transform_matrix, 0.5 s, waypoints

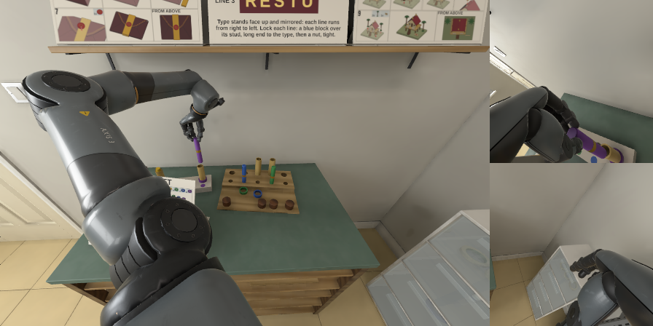R 543 -205 431, 0 0 -100, 100 0 0, 96, tips 17 -13 122, 29 106 123, 6 107 125, -18 107 121. L 328 707 289, -1 -1 -100, 39 -92 0, 13, tips 17 -31 123, 25 -61 125, 6 -60 125, -14 -42 57. Base. Head 52 37. Camera 103 68 635, 49 63 -60, 79 -62 0
right matrix: 0.001 1.000 0.000 0.543 1.000 -0.001 0.001 -0.205 0.001 0.000 -1.000 0.431; gripper: 0.096; thumb: 0.017 -0.013 0.122; index: 0.029 0.106 0.123; middle: 0.006 0.107 0.125; ring: -0.018 0.107 0.121
left matrix: 0.920 0.393 -0.010 0.328 0.393 -0.920 -0.006 0.707 -0.012 0.001 -1.000 0.289; gripper: 0.013; thumb: 0.017 -0.031 0.123; index: 0.025 -0.061 0.125; middle: 0.006 -0.060 0.125; ring: -0.014 -0.042 0.057
base: 0.000 0.000 0.000
head: 0.908 0.647

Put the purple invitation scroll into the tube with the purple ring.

right matrix: 0.002 1.000 0.000 0.543 1.000 -0.002 0.000 -0.205 0.000 0.000 -1.000 0.430
left matrix: 0.920 0.392 -0.011 0.325 0.392 -0.920 -0.005 0.710 -0.012 0.000 -1.000 0.273; gripper: 0.001; thumb: 0.019 -0.050 0.116; index: 0.024 -0.051 0.121; middle: 0.006 -0.050 0.120; ring: -0.013 -0.042 0.057
base: 0.001 0.000 -0.001
